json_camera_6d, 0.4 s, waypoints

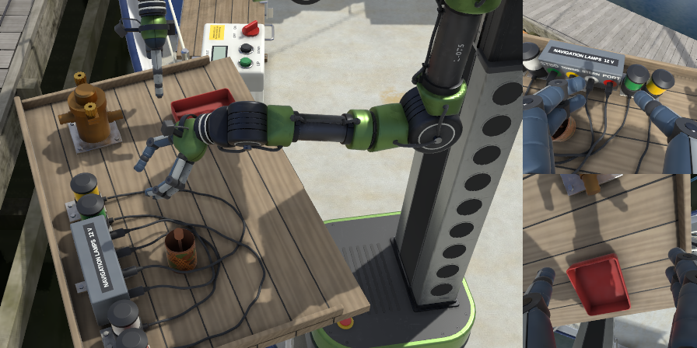R -242 -238 1686, -5 71 70, -17 -70 69, 126, tips 0 -75 146, 12 74 147, -12 74 147. L -219 9 1415, -72 66 21, -46 -68 56, 56, tips 0 37 145, 12 -36 147, -12 -36 147. Base. Camera 1241, 0 -66 -75
{"right": {"position": [-0.242, -0.238, 1.686], "rotation": [-0.984, 0.087, -0.154, -0.171, -0.699, 0.694], "gripper": 0.126, "thumb": [0.000, -0.075, 0.146], "index": [0.012, 0.074, 0.147], "middle": [-0.012, 0.074, 0.147]}, "left": {"position": [-0.219, 0.009, 1.415], "rotation": [-0.512, -0.311, -0.800, -0.464, -0.683, 0.563], "gripper": 0.056, "thumb": [0.000, 0.037, 0.145], "index": [0.012, -0.036, 0.147], "middle": [-0.012, -0.036, 0.147]}, "base": [0.000, 0.000, 0.000]}

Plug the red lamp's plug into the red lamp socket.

{"done": true}
